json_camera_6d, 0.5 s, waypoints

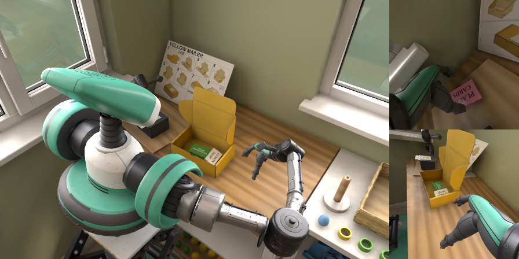R 213 138 1254, -41 72 56, -16 -66 73, 96, tips 15 -12 123, 24 105 124, 7 106 125, -10 40 66, -22 39 60. L -279 -133 1683, 2 74 67, 53 56 -64, 83, tips 15 0 125, 24 -93 125, 5 -103 123, -10 -40 66, -22 -39 60. Base. Camera 1886, -1 -74 -67
{"right": {"position": [0.213, 0.138, 1.254], "rotation": [-0.899, -0.209, -0.385, -0.160, -0.661, 0.733], "gripper": 0.096, "thumb": [0.015, -0.012, 0.123], "index": [0.024, 0.105, 0.124], "middle": [0.007, 0.106, 0.125], "ring": [-0.010, 0.040, 0.066], "little": [-0.022, 0.039, 0.060]}, "left": {"position": [-0.279, -0.133, 1.683], "rotation": [0.848, -0.367, 0.381, 0.529, 0.563, -0.635], "gripper": 0.083, "thumb": [0.015, 0.000, 0.125], "index": [0.024, -0.093, 0.125], "middle": [0.005, -0.103, 0.123], "ring": [-0.010, -0.040, 0.066], "little": [-0.022, -0.039, 0.060]}, "base": [0.000, 0.000, 0.000]}

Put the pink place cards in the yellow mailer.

{"right": {"position": [0.214, 0.139, 1.253], "rotation": [-0.898, -0.209, -0.386, -0.161, -0.662, 0.732], "gripper": 0.096, "thumb": [0.015, -0.012, 0.123], "index": [0.024, 0.105, 0.124], "middle": [0.007, 0.106, 0.125], "ring": [-0.010, 0.040, 0.066], "little": [-0.021, 0.039, 0.060]}, "left": {"position": [-0.277, -0.113, 1.699], "rotation": [0.848, -0.371, 0.378, 0.529, 0.554, -0.643], "gripper": 0.068, "thumb": [0.015, 0.001, 0.124], "index": [0.024, -0.078, 0.125], "middle": [0.006, -0.083, 0.125], "ring": [-0.010, -0.040, 0.065], "little": [-0.021, -0.039, 0.060]}, "base": [0.000, 0.000, -0.002]}
